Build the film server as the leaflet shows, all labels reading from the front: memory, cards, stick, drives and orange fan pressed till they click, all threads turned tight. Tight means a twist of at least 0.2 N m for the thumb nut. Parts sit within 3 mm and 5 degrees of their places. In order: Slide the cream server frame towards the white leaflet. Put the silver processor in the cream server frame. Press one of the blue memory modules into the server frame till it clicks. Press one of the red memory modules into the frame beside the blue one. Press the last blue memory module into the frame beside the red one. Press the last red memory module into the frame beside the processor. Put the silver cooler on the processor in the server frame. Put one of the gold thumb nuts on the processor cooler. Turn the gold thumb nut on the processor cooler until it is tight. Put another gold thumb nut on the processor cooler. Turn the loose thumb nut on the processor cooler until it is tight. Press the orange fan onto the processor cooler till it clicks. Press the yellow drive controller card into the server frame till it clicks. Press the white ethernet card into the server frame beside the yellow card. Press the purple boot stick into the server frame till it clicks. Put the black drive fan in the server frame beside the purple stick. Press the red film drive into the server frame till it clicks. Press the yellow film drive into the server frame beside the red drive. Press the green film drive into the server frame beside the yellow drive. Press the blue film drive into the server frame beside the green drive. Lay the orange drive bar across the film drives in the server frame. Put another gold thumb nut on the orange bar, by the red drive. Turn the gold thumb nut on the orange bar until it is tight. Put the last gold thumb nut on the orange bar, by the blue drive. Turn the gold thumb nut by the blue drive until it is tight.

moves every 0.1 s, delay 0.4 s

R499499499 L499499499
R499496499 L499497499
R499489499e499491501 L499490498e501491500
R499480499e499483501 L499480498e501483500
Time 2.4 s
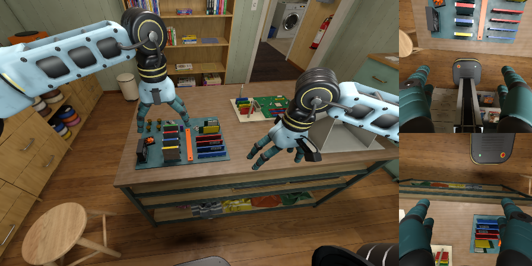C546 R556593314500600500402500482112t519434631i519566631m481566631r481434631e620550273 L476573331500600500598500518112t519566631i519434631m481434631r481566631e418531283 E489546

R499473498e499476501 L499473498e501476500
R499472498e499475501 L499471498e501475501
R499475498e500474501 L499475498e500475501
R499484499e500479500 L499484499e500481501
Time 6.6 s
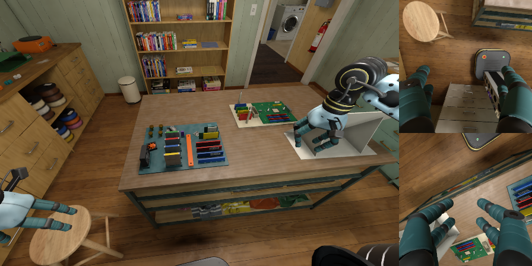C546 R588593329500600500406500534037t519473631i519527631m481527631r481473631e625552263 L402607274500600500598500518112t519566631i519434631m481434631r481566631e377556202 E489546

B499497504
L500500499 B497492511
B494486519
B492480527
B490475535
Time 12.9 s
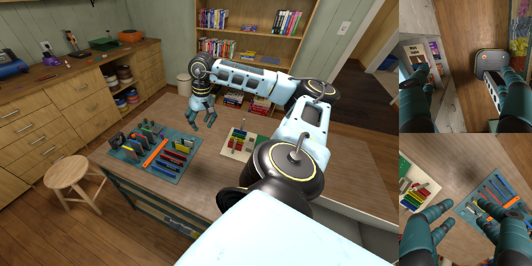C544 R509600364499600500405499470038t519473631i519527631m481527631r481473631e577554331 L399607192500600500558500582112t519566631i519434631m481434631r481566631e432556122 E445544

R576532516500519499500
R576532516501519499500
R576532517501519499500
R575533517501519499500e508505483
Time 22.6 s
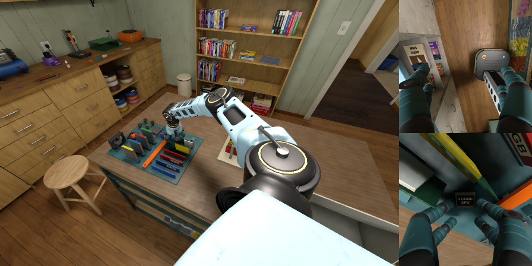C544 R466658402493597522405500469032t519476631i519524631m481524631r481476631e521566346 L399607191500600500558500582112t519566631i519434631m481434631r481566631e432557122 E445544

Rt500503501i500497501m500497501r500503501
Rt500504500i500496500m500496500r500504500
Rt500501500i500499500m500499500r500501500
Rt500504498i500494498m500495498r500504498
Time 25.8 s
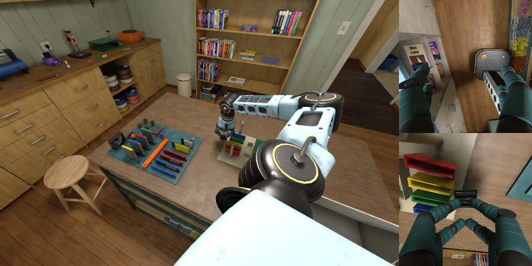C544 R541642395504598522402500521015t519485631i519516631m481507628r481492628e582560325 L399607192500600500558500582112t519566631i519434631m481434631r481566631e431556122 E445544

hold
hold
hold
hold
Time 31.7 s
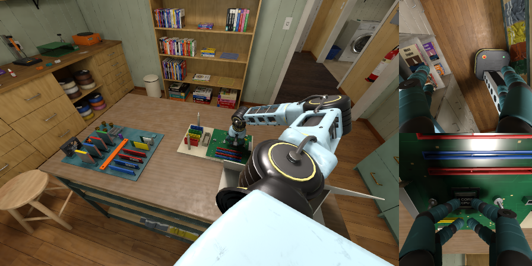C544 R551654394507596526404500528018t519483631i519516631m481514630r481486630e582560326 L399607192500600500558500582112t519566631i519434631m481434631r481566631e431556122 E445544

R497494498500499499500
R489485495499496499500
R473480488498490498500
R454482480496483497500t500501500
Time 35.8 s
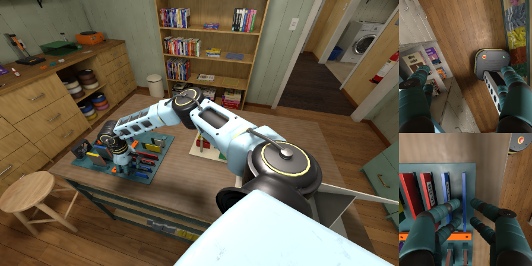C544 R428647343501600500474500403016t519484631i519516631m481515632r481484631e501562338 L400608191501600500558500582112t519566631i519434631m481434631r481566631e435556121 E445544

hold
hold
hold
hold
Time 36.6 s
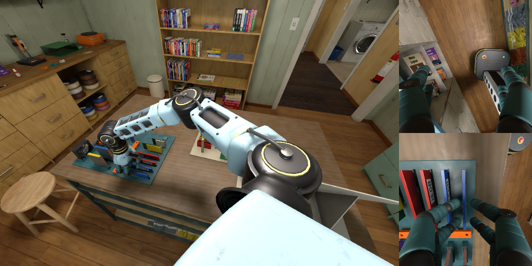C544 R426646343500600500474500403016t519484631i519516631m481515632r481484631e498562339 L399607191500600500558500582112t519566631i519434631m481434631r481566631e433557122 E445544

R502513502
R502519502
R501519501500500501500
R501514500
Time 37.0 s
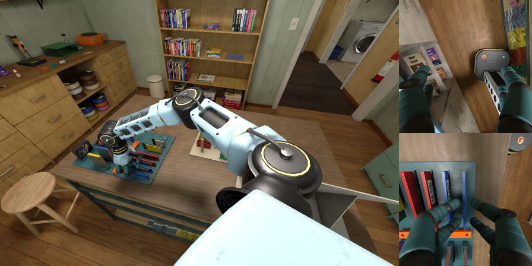C544 R426646343500600500474500403016t519484631i519516631m481515632r481484631e497563338 L399607192500600500558500582112t519566631i519434631m481434631r481566631e432556122 E445544

hold
hold
Rt500505500i500496501m500494500r500505500
hold
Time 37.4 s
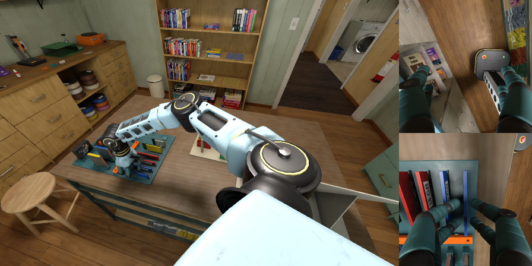C544 R426652344500600500474500403016t519484631i519516631m481515632r481484631e496566337 L399607192500600500558500582112t519566631i519434631m481434631r481566631e432557122 E445544

Rt500505500i500495500m500494499r500505500
Rt500505500i500494500m500494500r500505500
Rt500505500i500494500m500494500r500505500
Rt500501500i500497500m500499500r500501500
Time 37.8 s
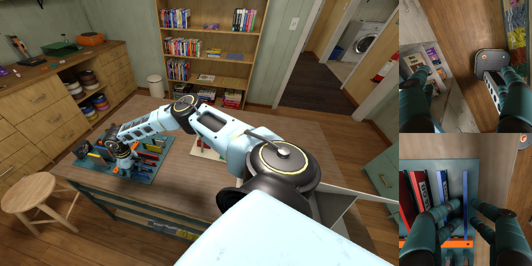C544 R426653344500600500474500403012t519486631i519514631m481513632r481486631e496566337 L399607192500600500558500582112t519566631i519434631m481434631r481566631e432557122 E445544

Rt500508496i500487494m500486493r500513494
Rt500517491i500475485m500474484r500525485
R501500500t500523486i500468477m500467476r500533477
Ri500469478m500468477r500532478
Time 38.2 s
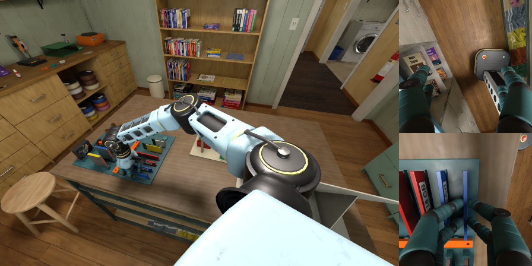C544 R426653344500600500474500403004t519490632i519510632m481509633r481490632e496566337 L399607192500600500558500582112t519566631i519434631m481434631r481566631e432557122 E445544

Rt500521488
hold
hold
hold
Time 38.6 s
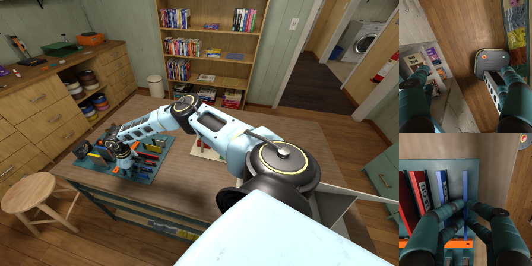C544 R426653344500600500474500403000t519492630i519508631m481508631r481492631e496567337 L399607192500600500558500582112t519566631i519434631m481434631r481566631e432557122 E445544

hold
R502499501
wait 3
R504484501
R511470502
R532464505
R555470508
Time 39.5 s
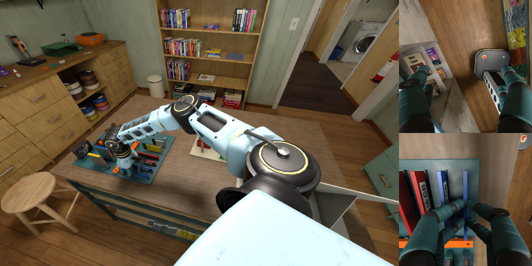C544 R426653344500600500474500403000t519492630i519508631m481508631r481492631e496566337 L399607192500600500558500582112t519566631i519434631m481434631r481566631e432557122 E445544

R573481510
R582491511
R584497511
R585500511499501499500
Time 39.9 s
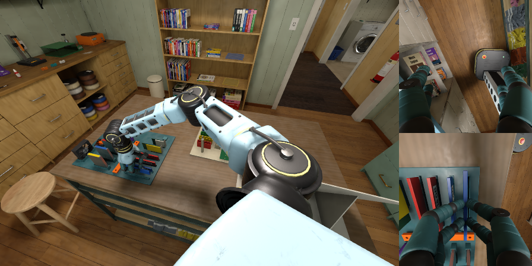C544 R435644346499600501474501403000t519492630i519508631m481508631r481492631e507560343 L399608192500600500558500582112t519566631i519434631m481434631r481566631e433557122 E445544

R585500511
R585500512
R584501516
R582501520
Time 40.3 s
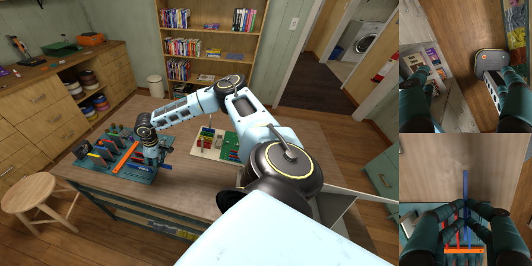C544 R461642349499600501474500403000t519492630i519508631m481507631r481492631e533557348 L399607191500600500558500582112t519566631i519434631m481434631r481566631e432556122 E445544

R582501523
R581501525
R582501522e557503458
R584500518e552503455
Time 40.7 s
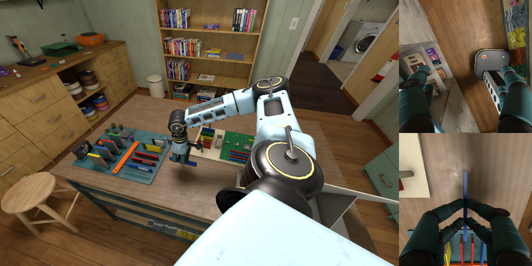C544 R489642355499600500473500404000t519492630i519508631m481507631r481492631e559557343 L399607192500600500558500582112t519566631i519434631m481434631r481566631e432557122 E445544

R585500511500501499500e548505450
R586501504
R585501499
R582503496
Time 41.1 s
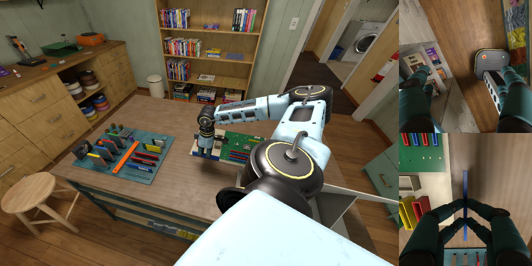C544 R516642362499600500473500404000t519492630i519508631m481507631r481492631e579558329 L399607192500600500558500582112t519566631i519434631m481434631r481566631e431556122 E445544

R566510496e520498463
R545517497
R524516499
R510509500
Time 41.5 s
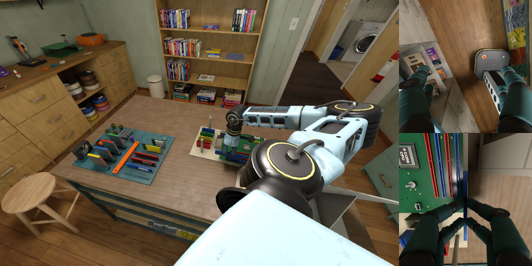C544 R543643363499600500473499404000t519492630i519508631m481507631r481492631e592558312 L399608192500600500558500582112t519566631i519434631m481434631r481566631e431556123 E445544

hold
hold
hold
hold
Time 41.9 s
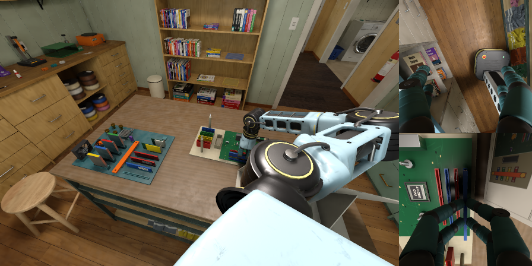C544 R555647363500600500473500404000t519492630i519508631m481507631r481492631e594557307 L399607192500600500558500582112t519566631i519434631m481434631r481566631e431556123 E445544

hold
hold
R499500499
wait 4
R499501500501500500500
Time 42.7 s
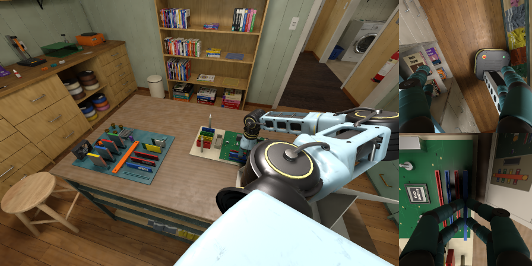C544 R555647363500600500473500404000t519492630i519508631m481507631r481492631e594557307 L399607192500600500558500582112t519566631i519434631m481434631r481566631e431556123 E445544

R499503499502500500500
R499505499
R500506499
R500506500
R500506500
R500507500
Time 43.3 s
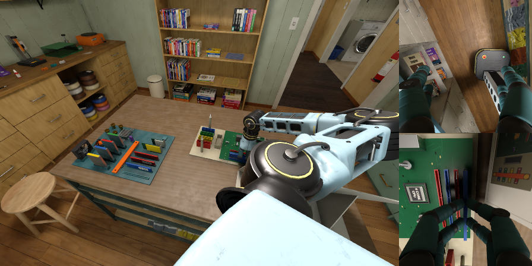C544 R555648362500600501472501404000t519492630i519508631m481507631r481492631e594557307 L399607192500600500558500582112t519566631i519434631m481434631r481566631e431556123 E445544

R501509500
R501510500
R500512501500500499500
R500513501
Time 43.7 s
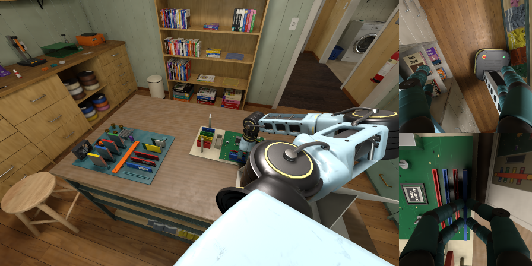C544 R555650363500600502473502404000t519492630i519508631m481508631r481492631e594558308 L399607192500600500558500582112t519566631i519434631m481434631r481566631e431557123 E445544

R500512501
R500514500
R500501502
R500501502
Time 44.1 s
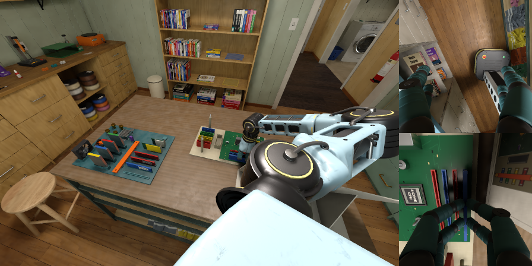C544 R555651363501600502473502404000t519492630i519508630m481508630r481492630e594558310 L399607192500600500558500582112t519566631i519434631m481434631r481566631e431557123 E445544

hold
R500502501
hold
hold
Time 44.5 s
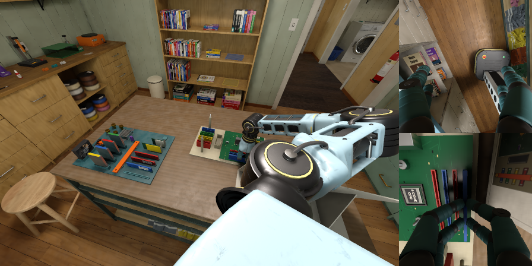C544 R555651363501600502473502404000t519492630i519508630m481508630r481492630e593557310 L399607192500600500558500582112t519566631i519434631m481434631r481566631e431557123 E445544

R500500501
hold
hold
hold
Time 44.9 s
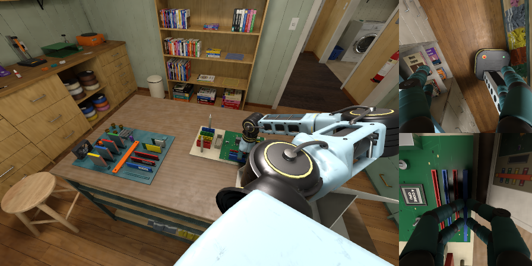C544 R555651363501600502473502404000t519492630i519508630m481508630r481492630e593557309 L399607192500600500558500582112t519566631i519434631m481434631r481566631e431557123 E445544

R500500500
hold
hold
hold
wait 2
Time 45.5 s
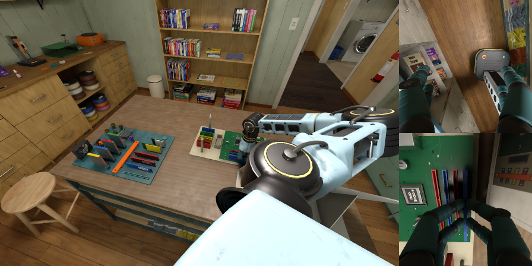C544 R555651363501600502473502404000t519492630i519508630m481508630r481492630e593557309 L399607192500600500558500582112t519566631i519434631m481434631r481566631e431556123 E445544

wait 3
Rt500512494i500481490m500481490r500519490
Rt500501499i500498499m500498499r500502499
Rt500498500i500502500m500502500r500498500
Rt500497500i500503500m500503500r500497500
hold
hold
R499494499t500497500i500503500m500504500r500497500
R495483499t500496500i500504500r500496500
R482476500
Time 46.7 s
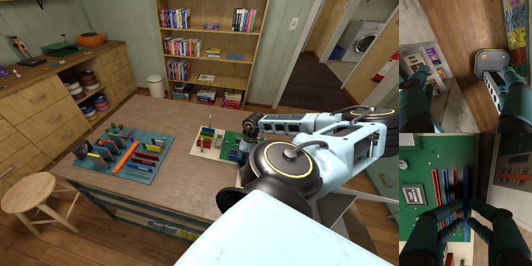C544 R555651363501600502473502404007t519489630i519512631m481511631r481489630e593557309 L399607192500600500558500582112t519566631i519434631m481434631r481566631e431556123 E445544

R460479502m500502500
R439486503t500499500e483504532
R427492502t500499500e474508542
R422493500500499501500t500500501r500499501
R421493497t500500501
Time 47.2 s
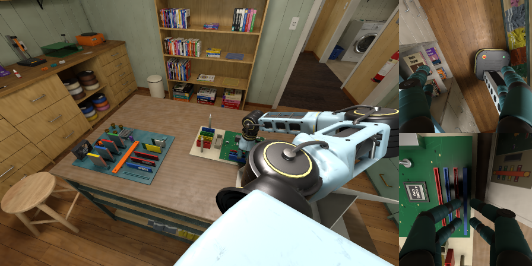C544 R551646363501600502473502404014t519485630i519515631m481515631r481485630e593556310 L399607192500600500558500582112t519566631i519434631m481434631r481566631e431556123 E445544

R422494495
R422494495499500501500
R421496496
R421498497
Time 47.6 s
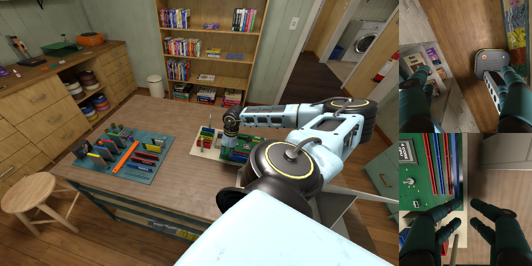C544 R528643363501600502473502404016t519484631i519516631m481516631r481484631e583558324 L399607192500600500558500582112t519566631i519434631m481434631r481566631e431556122 E445544

R421499497
R421499498500499501500
R421499498
R422499498e424499514
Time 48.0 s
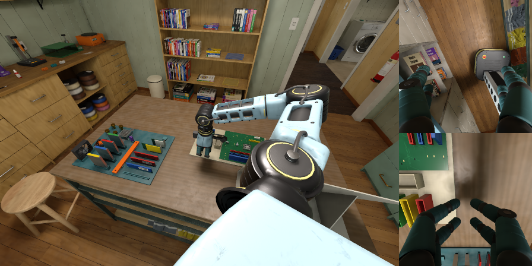C544 R501641362501600501473501404015t519484631i519516631m481516631r481484631e565557340 L399607192500600500558500582112t519566631i519434631m481434631r481566631e431556122 E445544

R422499498
R422499499
R422499499
R422499498500500501500
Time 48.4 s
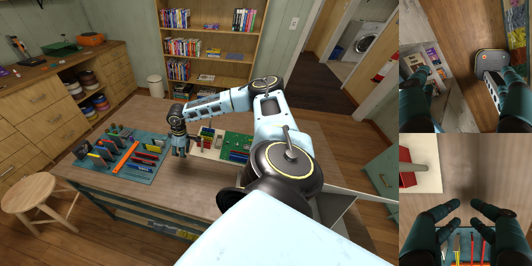C544 R475641362501600500474501403015t519484631i519516631m481516631r481484631e540557348 L399607192500600500558500582112t519566631i519434631m481434631r481566631e432557122 E445544

R431504498
R449513499
R470517500
R487513500
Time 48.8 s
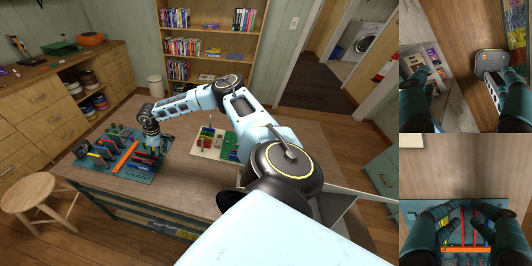C544 R448641362501600500474500403015t519484631i519516631m481516631r481484631e514558346 L399607192500600500558500582112t519566631i519434631m481434631r481566631e432556122 E445544

hold
R501502501
hold
hold
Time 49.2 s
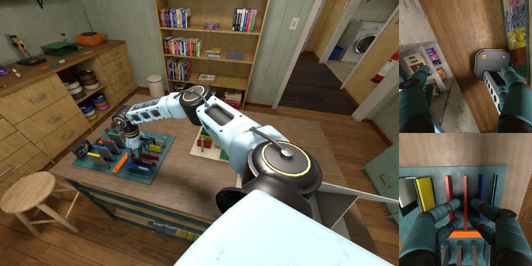C544 R432644361501600499474500403015t519484631i519516631m481516631r481484631e500563340 L399607192500600500558500582112t519566631i519434631m481434631r481566631e433556122 E445544

hold
hold
R502499501
R503499501
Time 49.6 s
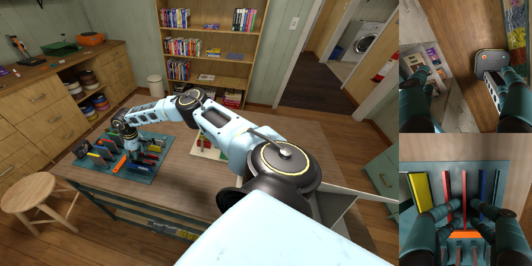C544 R431646361500600500474500403015t519484631i519516631m481516631r481484631e499564340 L399607192500600500558500582112t519566631i519434631m481434631r481566631e432557122 E445544

hold
hold
hold
R501507500
R501514500
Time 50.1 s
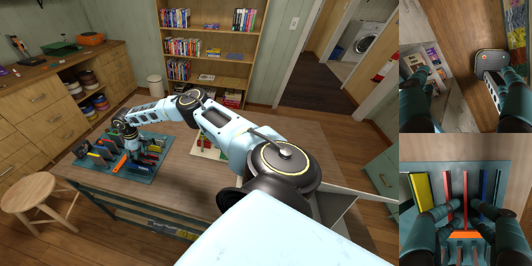C544 R431645361500600500474500403015t519484631i519516631m481516631r481484631e500564340 L399607191500600500558500582112t519566631i519434631m481434631r481566631e432557122 E445544

R501519499
R502519500
R501513499
hold
R501501500500500501500
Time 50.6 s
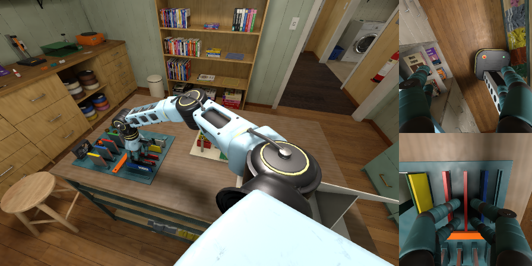C544 R431648362500600500474500403015t519484631i519516631m481516631r481484631e499566339 L399607192500600500558500582112t519566631i519434631m481434631r481566631e432557122 E445544

Rt500505500i500496501m500496501r500506500
hold
Rt500506500i500495500m500495500r500506500
Rt500506500i500494500m500494500r500506500
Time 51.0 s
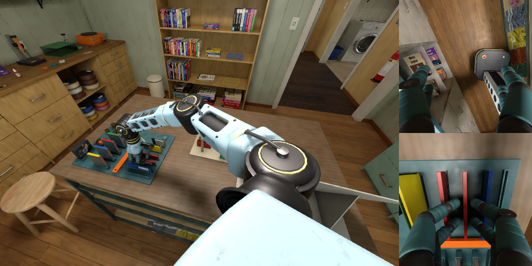C544 R431653361500600500474500403015t519484631i519516631m481516631r481484631e498568338 L399607191500600500558500582112t519566631i519434631m481434631r481566631e432557122 E445544

Rt500506500i500494500m500494500r500506500
Rt500501499i500498499m500498499r500502499
Rt500509495i500486493m500486493r500514493
Rt500517490i500474484m500474484r500526484
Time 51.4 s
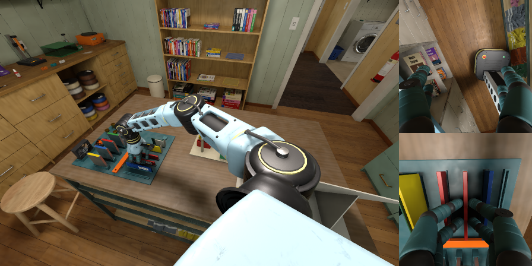C544 R431653361500600500474500403006t519490631i519511631m481512631r481489632e498568338 L399607191500600500558500582112t519566631i519434631m481434631r481566631e432557122 E445544

Rt500522486i500467477m500467477r500533477
Rt500521487i500468478m500468478r500532478
Rt500521488
hold
